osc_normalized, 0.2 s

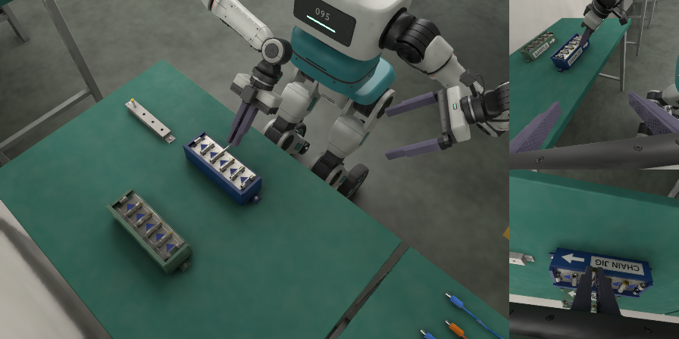R 534 29 920, 64 1 -76, -1 100 0, 8. L 296 343 1008, 46 -65 -61, -84 -53 -6, 128. Base. Camera 943 495 1790, -37 -36 -86, -68 73 -1

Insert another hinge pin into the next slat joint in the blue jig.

[0.029, -0.006, 0.002, -0.001, 0.040, -0.003, 1.00, 0.000, 0.000, 0.000, 0.000, 0.000, 0.000, -1.00, 0.000, 0.000, 0.000]
